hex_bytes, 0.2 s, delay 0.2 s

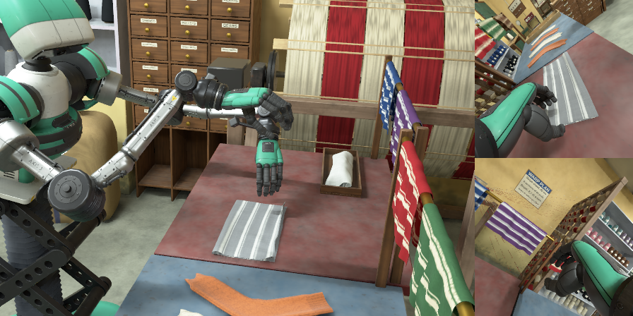R 103 377 1077, 63 77 -11, 76 -64 -15, 32, tips 15 24 124, 21 70 125, 4 70 125, -13 71 122, -27 73 110. L 91 651 1339, 0 100 -5, 1 5 100, 50, tips 15 -14 124, 21 -79 125, 4 -80 125, -13 -79 121, -28 -81 109. Base. Camera 1513, 1 39 92, 100 -3 0

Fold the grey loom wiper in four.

8028517A47B27FB7FCAB180080080080080080080080080080080080080080080080D8058028038058907A7800800800800800800800800800800800800800800800800800800
